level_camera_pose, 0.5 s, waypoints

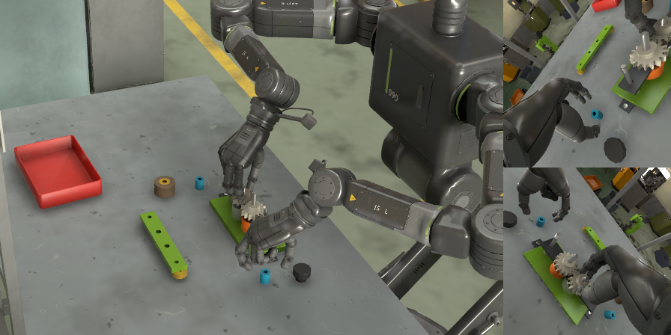R 40 1025 1406, 0 100 0, -66 0 -75, 18, tips 16 28 124, 24 62 126, 7 60 125, -10 43 56, -22 42 51. L 88 1057 1218, 0 100 0, 100 0 0, 53, tips 15 -13 124, 24 -80 125, 6 -80 126, -10 -41 66, -21 -39 60. Base. Camera 1106, 3 57 82, 100 -6 0
R510756602500600500434500425018t500500500i500500500m500500500r500500500l500500500 L522764555500600500600500500053t500500500i500500500m500500500r500500500l500500500 B500500500

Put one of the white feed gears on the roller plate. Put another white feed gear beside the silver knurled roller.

R510754602500600500434500425035t500490500i500511500m500512500r500498504l500499503 Lt500501500m500501500
